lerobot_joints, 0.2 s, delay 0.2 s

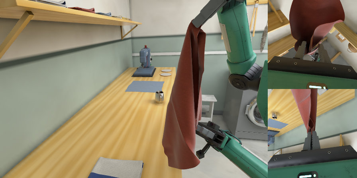R joints 152 5 -127 70 111 -115 109, 576 -155 537, 19 -70 -69, 96 26 0, 2. L joints 51 -6 -88 95 -78 -90 79, 512 -181 204, 79 0 62, 1 100 0, 37. Torso joints 608. Camera 928 113 522, -48 -81 -34, -85 53 -5
{"right_j1.pos": 151.7, "right_j2.pos": 5.0, "right_j3.pos": -126.9, "right_j4.pos": 70.4, "right_j5.pos": 111.3, "right_j6.pos": -115.1, "right_j7.pos": 109.3, "right_grip.pos": 2, "left_j1.pos": 50.5, "left_j2.pos": -6.0, "left_j3.pos": -88.2, "left_j4.pos": 94.8, "left_j5.pos": -77.7, "left_j6.pos": -90.3, "left_j7.pos": 79.3, "left_grip.pos": 34, "t1.pos": 607.6}

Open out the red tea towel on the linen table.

{"right_j1.pos": 151.7, "right_j2.pos": 5.0, "right_j3.pos": -126.9, "right_j4.pos": 70.4, "right_j5.pos": 111.3, "right_j6.pos": -115.2, "right_j7.pos": 109.3, "right_grip.pos": 0, "left_j1.pos": 50.4, "left_j2.pos": -6.1, "left_j3.pos": -87.9, "left_j4.pos": 95.0, "left_j5.pos": -77.4, "left_j6.pos": -90.2, "left_j7.pos": 79.1, "left_grip.pos": 25, "t1.pos": 607.6}
